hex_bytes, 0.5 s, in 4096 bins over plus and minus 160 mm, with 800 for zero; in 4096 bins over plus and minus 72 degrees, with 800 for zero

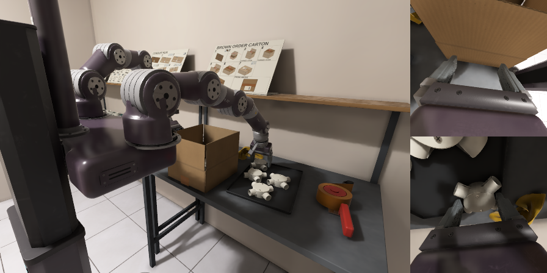R 300 423 915, 19 93 31, -85 0 53, 76. L -121 331 947, 60 64 -48, -63 0 -78, 94. Base. Camera 456, 1 30 95, 100 -2 0

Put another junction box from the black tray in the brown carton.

81C801826800800800303800800800800800800000800800800
